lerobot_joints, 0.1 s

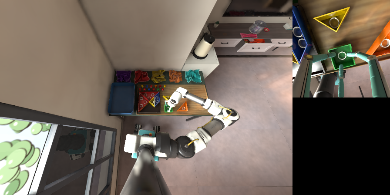R joints 81 60 -100 118 -105 76 9, 390 -208 779, 0 0 -100, -63 -78 1, 44, tips 0 -28 200, 24 14 200, -25 14 199. Torso joints 331. Base. Camera 76 -3 1830, 36 5 -93, 11 -99 -1
{"j1.pos": 81.4, "j2.pos": 59.6, "j3.pos": -99.9, "j4.pos": 117.7, "j5.pos": -105.0, "j6.pos": 75.8, "j7.pos": 9.3, "grip.pos": 25, "thumb_x.pos": 0.0, "thumb_y.pos": -28.1, "thumb_z.pos": 199.7, "index_x.pos": 24.4, "index_y.pos": 14.2, "index_z.pos": 199.6, "middle_x.pos": -24.5, "middle_y.pos": 14.2, "middle_z.pos": 199.2, "t1.pos": 331.2, "forward.pos": 0.0, "left.pos": 0.0, "turn_left.pos": 0.0}

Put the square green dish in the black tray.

{"j1.pos": 79.6, "j2.pos": 59.0, "j3.pos": -100.5, "j4.pos": 116.4, "j5.pos": -106.5, "j6.pos": 74.3, "j7.pos": 9.2, "grip.pos": 25, "thumb_x.pos": 0.0, "thumb_y.pos": -28.2, "thumb_z.pos": 199.7, "index_x.pos": 24.5, "index_y.pos": 14.3, "index_z.pos": 199.5, "middle_x.pos": -24.6, "middle_y.pos": 14.3, "middle_z.pos": 199.2, "t1.pos": 331.1, "forward.pos": 0.1, "left.pos": -0.2, "turn_left.pos": 0.0}
